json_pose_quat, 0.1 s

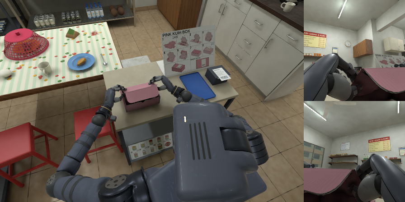R 606 -63 901, 43 85 -31, 58 1 82, 1, tips 14 34 123, 20 50 125, 4 50 125, -13 49 121, -27 49 109. L 606 100 901, 43 -84 -32, -60 0 -80, 7, tips 15 -31 124, 22 -53 125, 7 -53 125, -13 -53 122, -27 -51 110. Base. Camera 2 169 1596, 56 -22 -80, -34 -94 3
{"right": {"position": [0.606, -0.063, 0.901], "rotation": [0.018, -0.391, -0.710, -0.586], "gripper": 0.001, "thumb": [0.014, 0.034, 0.123], "index": [0.020, 0.050, 0.125], "middle": [0.004, 0.050, 0.125], "ring": [-0.013, 0.049, 0.121], "little": [-0.027, 0.049, 0.109]}, "left": {"position": [0.606, 0.100, 0.901], "rotation": [0.024, 0.401, -0.708, 0.581], "gripper": 0.007, "thumb": [0.015, -0.031, 0.124], "index": [0.022, -0.053, 0.125], "middle": [0.007, -0.053, 0.125], "ring": [-0.013, -0.053, 0.122], "little": [-0.027, -0.051, 0.110]}, "base": [0.000, 0.000, 0.000]}

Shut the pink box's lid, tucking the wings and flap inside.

{"right": {"position": [0.609, -0.064, 0.896], "rotation": [0.021, -0.398, -0.709, -0.582], "gripper": 0.000, "thumb": [0.013, 0.062, 0.111], "index": [0.019, 0.030, 0.114], "middle": [0.005, 0.041, 0.120], "ring": [-0.011, 0.042, 0.117], "little": [-0.027, 0.050, 0.109]}, "left": {"position": [0.610, 0.122, 0.905], "rotation": [0.025, 0.403, -0.708, 0.580], "gripper": 0.018, "thumb": [0.015, -0.025, 0.124], "index": [0.022, -0.065, 0.125], "middle": [0.007, -0.063, 0.125], "ring": [-0.012, -0.061, 0.121], "little": [-0.027, -0.063, 0.110]}}
